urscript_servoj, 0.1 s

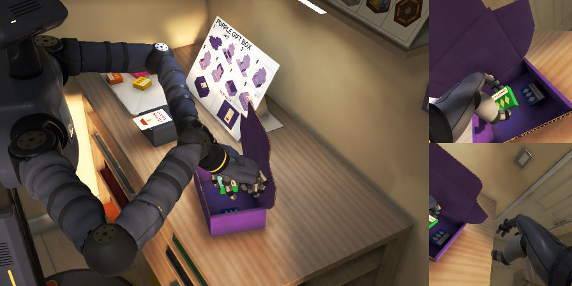R joints 92 68 -87 123 58 -69 59, 530 -262 254, 10 1 -99, 99 3 10, 39, tips 15 20 124, 24 73 125, 6 74 125, -10 40 66, -22 39 60. L joints 79 11 -98 95 41 -81 93, 539 -47 96, 0 0 -100, -100 -2 0, 47, tips 15 -14 124, 24 -76 125, 6 -76 125, -10 -44 55, -22 -42 51. Torso joints 705. Base. Camera 264 -1206 1178, 16 77 -62, 98 -20 0
servoj([1.6132, 1.1861, -1.5122, 2.1412, 1.0182, -1.2097, 1.0253]) # right
rq_move(152) # right
set_thumb([0.015, 0.020, 0.124]) # right
set_index([0.024, 0.073, 0.125]) # right
set_middle([0.006, 0.074, 0.125]) # right
set_ring([-0.010, 0.040, 0.066]) # right
set_little([-0.022, 0.039, 0.060]) # right
servoj([1.3855, 0.1955, -1.7091, 1.6609, 0.7177, -1.4101, 1.6216]) # left
rq_move(130) # left
set_thumb([0.015, -0.014, 0.124]) # left
set_index([0.024, -0.076, 0.125]) # left
set_middle([0.006, -0.076, 0.125]) # left
set_ring([-0.010, -0.044, 0.055]) # left
set_little([-0.022, -0.042, 0.051]) # left
set_torso([0.705])
set_base([0.000, 0.000, 0.0000])

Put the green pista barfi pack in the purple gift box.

servoj([1.6135, 1.1841, -1.5123, 2.1405, 1.0180, -1.2111, 1.0261]) # right
rq_move(153) # right
set_index([0.024, 0.074, 0.125]) # right
set_ring([-0.010, 0.040, 0.065]) # right
servoj([1.3654, 0.1953, -1.7189, 1.6493, 0.6962, -1.3949, 1.6272]) # left
rq_move(170) # left
set_thumb([0.016, -0.032, 0.122]) # left
set_index([0.023, -0.067, 0.124]) # left
set_middle([0.006, -0.067, 0.123]) # left
set_base([0.000, 0.000, -0.0001])
